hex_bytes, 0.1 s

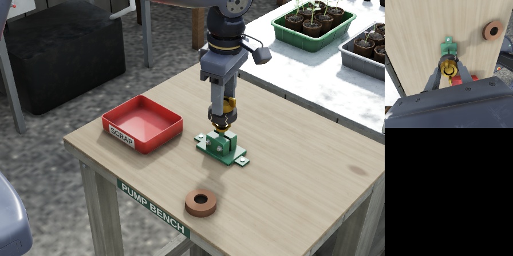R 60 587 854, 0 100 1, -48 1 -88, 43. Camera 711, 0 61 80, 100 0 0

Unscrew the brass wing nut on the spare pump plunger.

800801800803801550B2E
